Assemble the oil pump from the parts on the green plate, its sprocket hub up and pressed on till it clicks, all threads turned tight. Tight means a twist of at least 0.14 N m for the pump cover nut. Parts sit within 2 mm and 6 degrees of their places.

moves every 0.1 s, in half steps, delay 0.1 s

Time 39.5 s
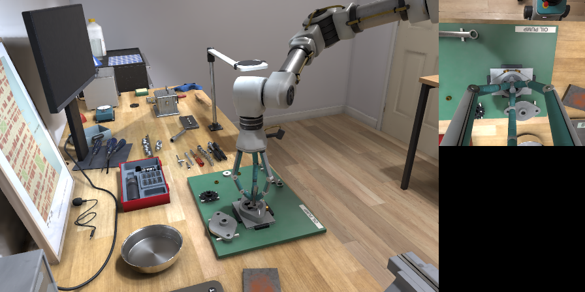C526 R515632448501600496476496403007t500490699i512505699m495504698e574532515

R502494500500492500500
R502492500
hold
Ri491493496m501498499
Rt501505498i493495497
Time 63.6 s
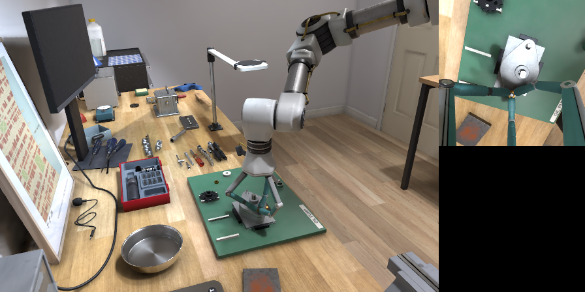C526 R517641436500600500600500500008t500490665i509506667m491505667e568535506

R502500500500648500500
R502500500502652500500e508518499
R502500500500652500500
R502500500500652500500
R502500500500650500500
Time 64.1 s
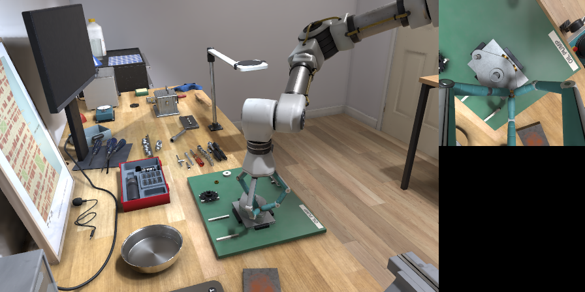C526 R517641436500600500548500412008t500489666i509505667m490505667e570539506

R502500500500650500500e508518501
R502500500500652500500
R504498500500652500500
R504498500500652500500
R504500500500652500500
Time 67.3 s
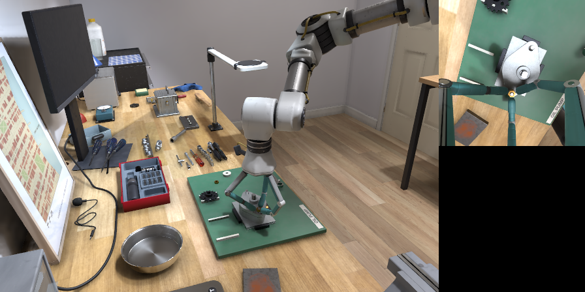C526 R517641437500600500599500516017t500485667i513508668m487507667e568535506

hold
hold
R504498500500502500500t500504500i496497500m504498500
R504498500500504500500
R502498500500506500500t500504500i496497500m504498500
R502496500500516500500t500499500i499500500m504498500
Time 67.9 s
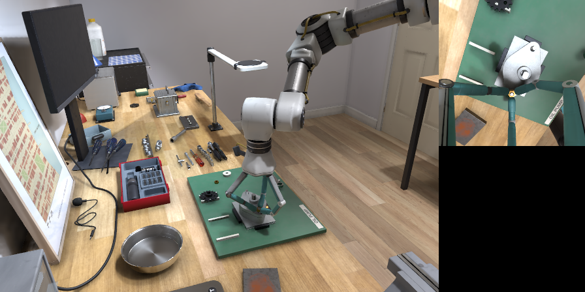C526 R517641436500600500598500518011t500488667i510506668m490506667e568535506

R502498500500554500500t500502499i497498498m503498498
R504498500500600500500t500505497i494497496m506497496
R502498500500632500500
R502498500500646500500i493497496m506496496e506516501
R502498500500650500500
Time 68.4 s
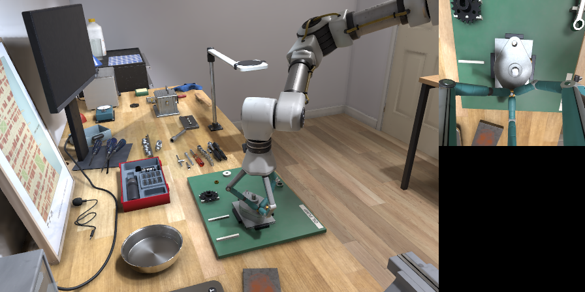C526 R517641436500600500596500471007t500491665i509505667m491505667e569537506

R502498500500652500500t500503499m507496496
R502498500500652500500t500504498i493496496m508496495
R502498500500652500500i493495496
R502498500500652500500e508518499
R502498500500652500500
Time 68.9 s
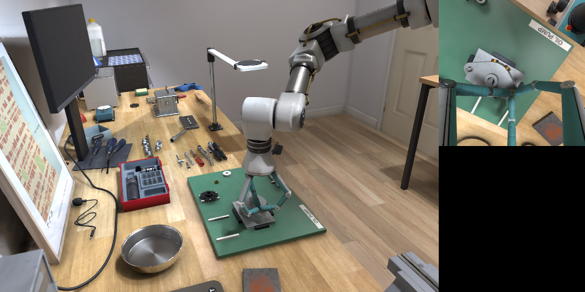C526 R517641436500600500517500401006t500491665i509505667m491505667e571541506

R502498500500650500500
R504498500500650500500
R504498500500650500500e510518501
R504498500500644500500
R504498500500602500500
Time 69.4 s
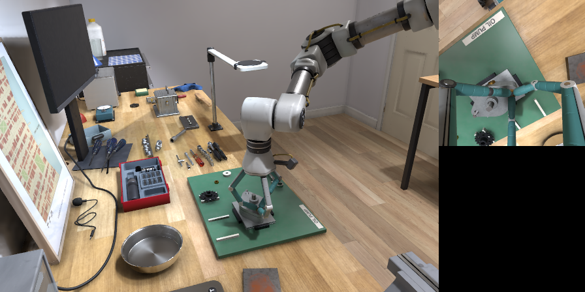C526 R517641436500600500420500440006t500491665i509505667m491505667e573545506

R504498500500556500500
hold
hold
hold
hold
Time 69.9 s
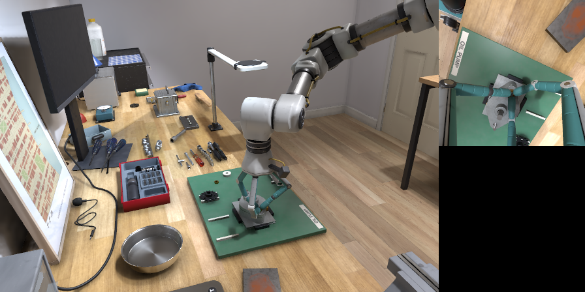C526 R517641437500600500402500482006t500491665i509505667m491505667e573547506

R504498500500494502500t500502499i496497498m504498498
R504498500500482500500t500501500i499500500m501500500
R504498500500440500500t500499500i501500500m499501500
R504500498500398500500t500498500i502501500m498501500
R502500498500366500500t500497500i502501500m497501500
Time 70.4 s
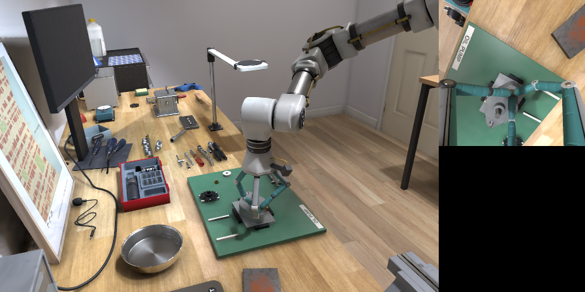C526 R517641437500600500407500464008t500491665i510506667m491506667e573547506

R502498498500354500500t500496500i503501500m497501500e490476503
R502498498500350500500m498501500
R502496498500348500500m499501500
R502496498500348500500t500499501
R502496500500348500500t500499502
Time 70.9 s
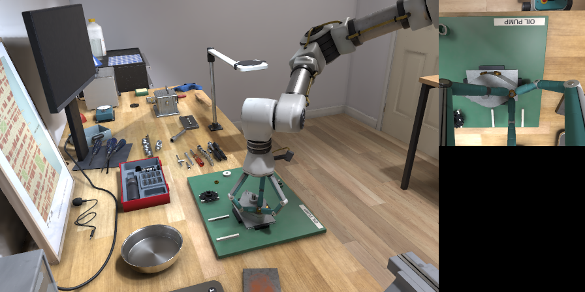C526 R517641436500600500486500401015t500487665i513507667m487507667e571542506

R502498500500348500500t500498502e490476501
R502498500500348500500
R502496498500350500500
R502496500500350500500
R504496500500350500500
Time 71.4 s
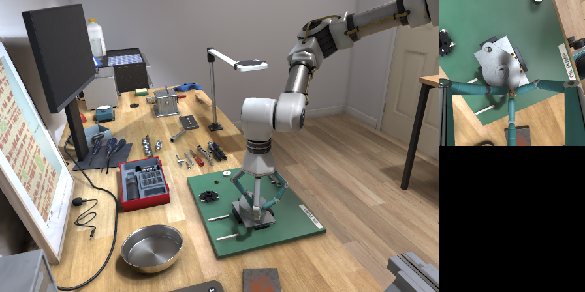C526 R517641436500600500582500443017t500485667i513507667m487507667e569538506

R502496500500356500500e492482499
R502498498500398500500
R502498498500444500500
hold
hold
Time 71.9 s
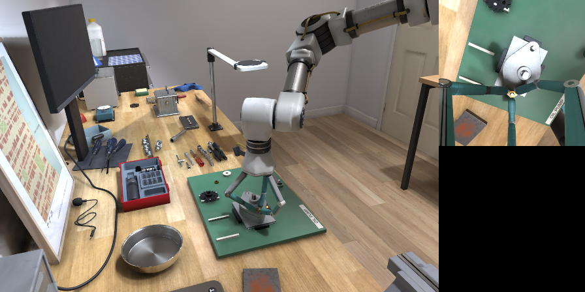C526 R517641436500600500598500518017t500485667i513507667m487507667e568535506

hold
hold
R504498500500504500500t500505500i496498500m504498500
R504498500500506500500
R504498500500508500500t500505500i496498500m504498500
R502496498500514500500t500499500i500500501m501500500
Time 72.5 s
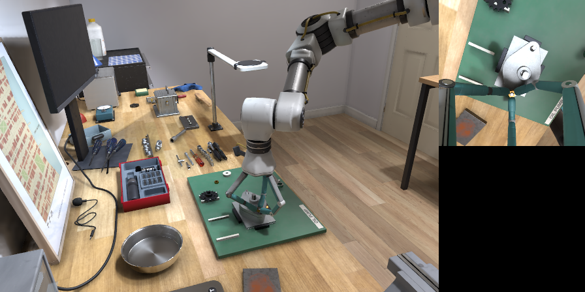C526 R517641437500600500599500517010t500489668i510506667m490506668e568535506

R502498498500554500500t500502498i497498498m503498498
R502498498500598500500t500505497i494496496m506496496
R502498500500632502500t500506496i492496495m507496495e506512503
R502496500500646502500t500504498i493497496m506497497
R502498500502650500500t500503499m506497497
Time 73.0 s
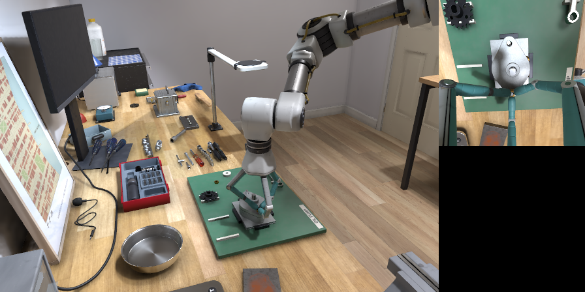C526 R517641436500600500592500461007t500492665i509506667m491505667e569537506

R502498500500652500500i493496496m507497497
R502498500500652500500t500504498i493495496m508496496
R502498500500652500500
R502498500500652500500e508516499
R502498500500652500500
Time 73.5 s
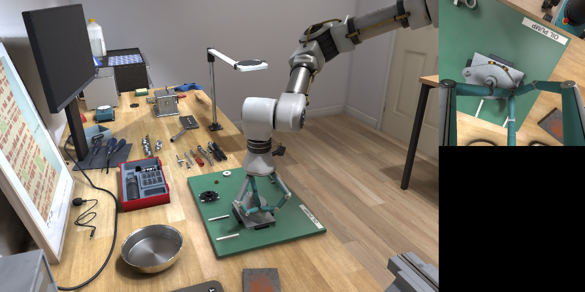C526 R517641436500600500506500400006t500492665i509505667m491505667e571541506

R504498500500650500500
R504498500500650500500
R504498500500650500500
R504498498500644500500e510518501
R504498498500602502500
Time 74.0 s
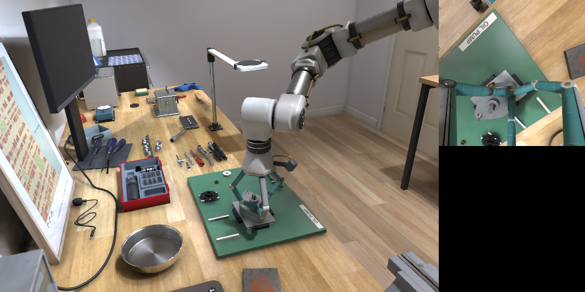C526 R517641437500600500414500449006t500492665i509505667m491505667e573545506

R504498498500556502500
hold
hold
hold
hold
R502498498500494500500t500502499i496497498m504498498
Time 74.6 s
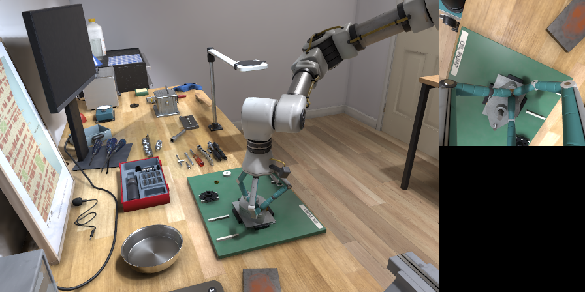C526 R517641437500600500402500482006t500492665i509505667m491505667e573547506

R502498498500482500500t500499500i499500500m501500500
R502498498500442500500i501500500m499501500
R504500498500398500500t500498500i502501500m498501500
R504500500500366500500t500497500i503501500m498502500
R502498500500354500500t500497500i503502500m498502500
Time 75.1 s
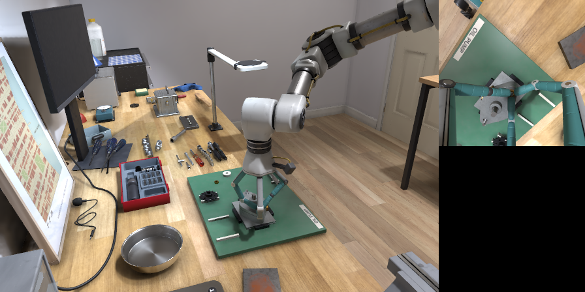C526 R517641436500600500415500447010t500490665i510506667m489505667e573546506

R502498500500350500500t500497500e488476501
R502498500500350500500t500499500m499501500
R502496500500350500500t500499501
R502496498500350500500t500499501
R502496500500348500500t500498501
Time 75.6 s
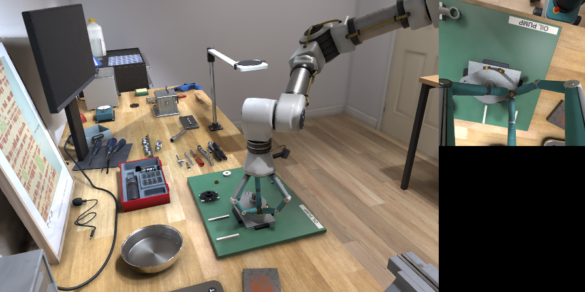C526 R517641436500600500508500400015t500487666i513508667m487507667e571541506

R502498500500348500500t500499501e490478499
R502496500500348502500t500499501
R502496498500350502500
R502496498500350500500
R502498498500356500500
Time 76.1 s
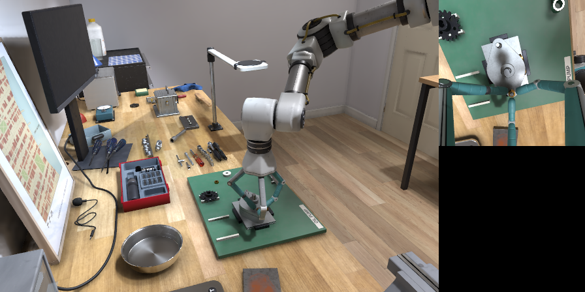C526 R517641437500600500593500463017t500485667i513508667m487507667e569537506

R502498500500398500500e494484501
R504498500500444500500
hold
hold
hold
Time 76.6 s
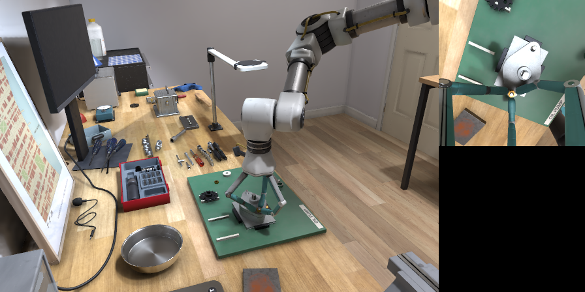C526 R517641437500600500598500519017t500485667i513508667m487507667e568535506

hold
R502496498500504500500t500504500i496497500m504498500
R502498498500506500500
R502498500500508500500t500504500
R502498500500514502500t500504500i501500500m504498500
R502498500500554502500t500501499i497499499m502499499
R502498500500598500500t500503498i495497497m505497497
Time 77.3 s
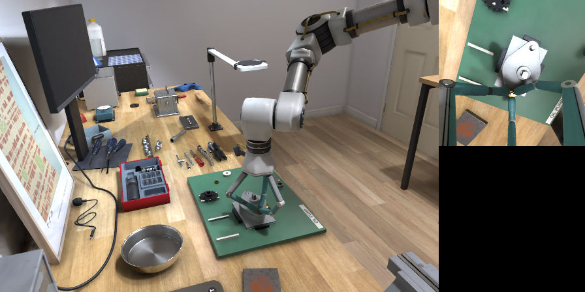C526 R517641436500600500599500514009t500489667i510506668m490506667e568535506

R502498500500632500500i494497497m504497497
R502498500500646500500t500502499
R502498500500650500500e506516499
R502498498500652500500t500502499m505497497
R502498500500652500500i494497497m506497497
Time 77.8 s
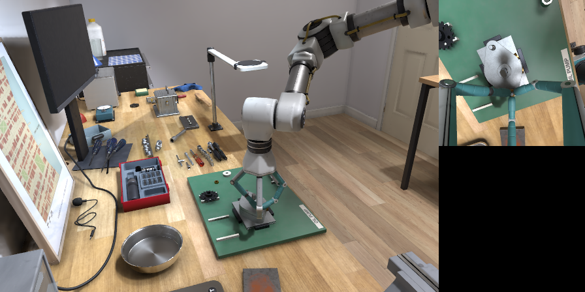C526 R517641436500600500574500433007t500491666i510505667m491505667e570538506

R502498500500652500500t500503498i493496496m506497496
R502498500500652500500m507497496
R502498500500652500500t500504497i492495495m508496495e508518499
R502498500500652500500t500504498
R502498500500650500500
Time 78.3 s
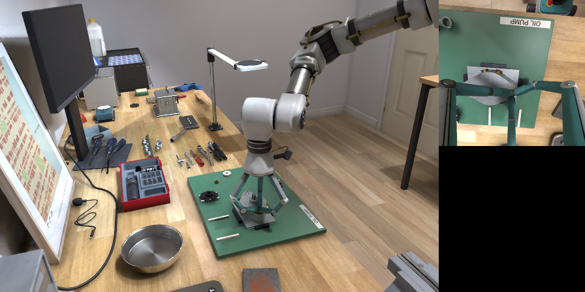C526 R517641436500600500473500404007t500492665i509505667m491505667e571543506

R504498500500650500500m508497496
R504498500500642500500e510518501
R504498498500602500500
R504498498500556500500
Rt500503498i494496496m507497496
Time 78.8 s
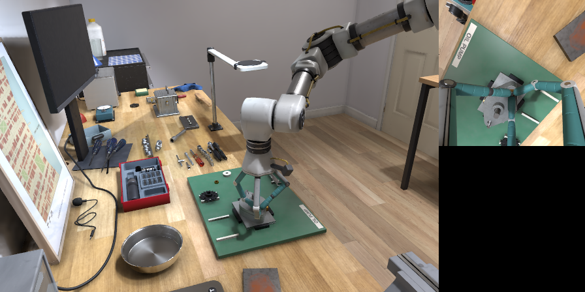C526 R517641437500600500404500473006t500492665i509505667m491505667e573547506

Rt500502499i495496497m505498497
hold
hold
R504498498500494502500t500501500i497498499m503499499
R504500498500482502500t500500499i499500500m501500500
R504500498500442500500t500499500i501500500m499501500
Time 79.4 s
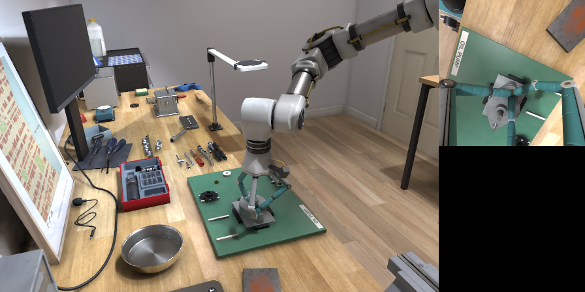C526 R517641437500600500402500481007t500491665i509505667m491505667e573547506

R502500500500398500500t500498500i502501500m499501500
R502498500500366500500t500497501i503501500m498501500
R502498500500354500500t500497500i503501500m498501500e490476503
R502498498500350500500t500497500i502501500m498501500
R502498498500350500500m499501500
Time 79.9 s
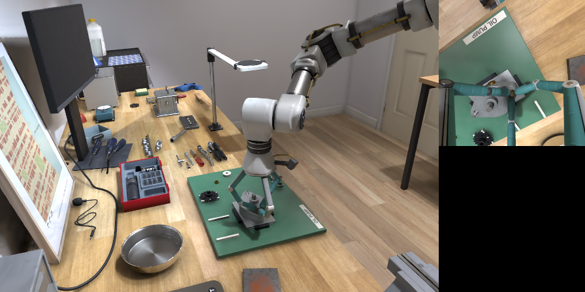C526 R517641436500600500436500423012t500489665i512507667m488506667e572544506

R502496500500350500500t500499501
R502496500500350500500t500499501m500501500
R502496500500348500500t500499502e490476501
R502498500500348500500t500499501
R502496498500348502500t500499501
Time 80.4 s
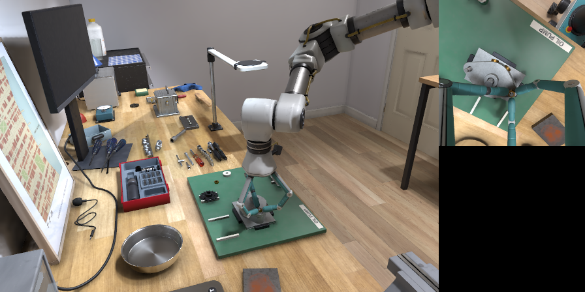C526 R518641436500600500540500408016t500486666i513507667m487507667e570540506

R502498500500348500500
R502498500500348500500
R502496500500358500500e492480499
R502496498500398500500
hold
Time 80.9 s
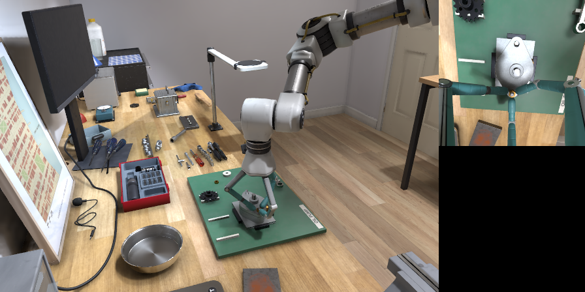C526 R517641437500600500600500495016t500485667i513507667m487507667e568536506

hold
hold
hold
hold
Rt500505500i496498500m504498500
R504498500500504502500
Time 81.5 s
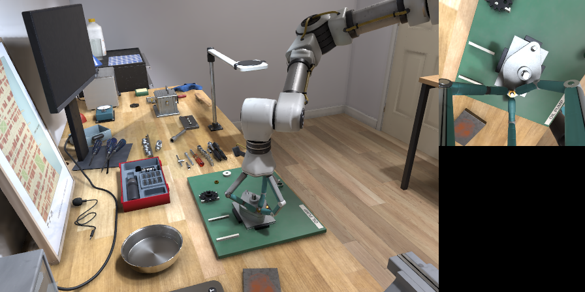C526 R517641436500600500598500518016t500485667i513507667m487507667e568535506

R504498500500506502500t500505500i496498500
R504498500500516500500t500500501i500499500m500500501
R502498498500554500500t500502498i497498498m503498498
R502498498500598500500t500504497i495498497m505497497
R502498500500632500500i494498497
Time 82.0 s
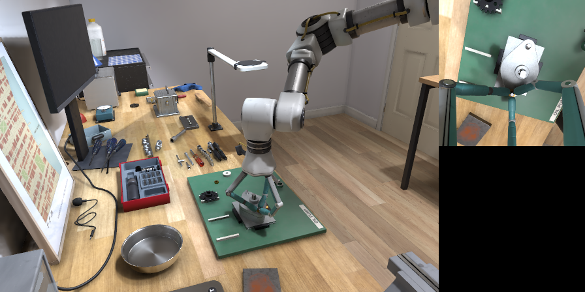C526 R517641436500600500600500500009t500490667i510505667m490506667e568535506

R502498500500646500500t500503499e506516501
R502500500500650500500t500502499i494497497
R502500498500652500500t500503499i495496497m506498497
R502498498500652500500i494495497m507497497
R502498498500652500500t500504498i493495496m508497496
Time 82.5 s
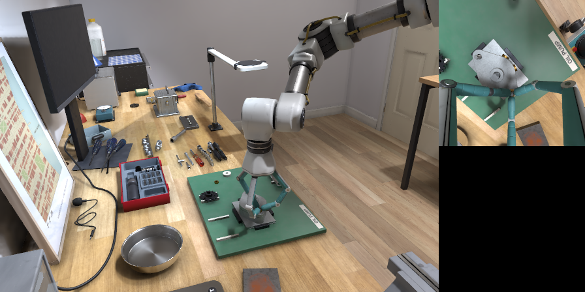C526 R517641437500600500548500413007t500492665i509506667m491505667e570539506

R502500498500652500500e508516501
R502500500500652500500
R502500500500650500500
R502498500500650500500
R502498498500650500500
